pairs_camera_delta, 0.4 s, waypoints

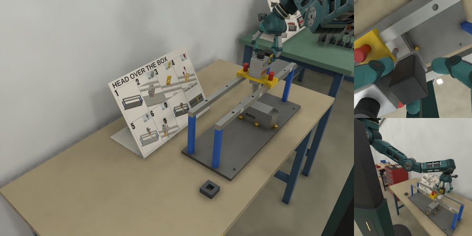R 355 -249 1225, -3 83 56, 98 12 -13, 54, tips 0 -35 152, 30 17 152, -32 18 153. Base. Camera 807, 0 -81 -59

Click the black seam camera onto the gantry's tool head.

position x=-1 y=-22 z=-15 thumb thumb_x=+0 thumb_y=+0 thumb_z=+0 index index_x=+1 index_y=+1 index_z=+1 middle middle_x=+0 middle_y=+0 middle_z=+0 | base forward=+0 left=+0 turn_left=+0.0
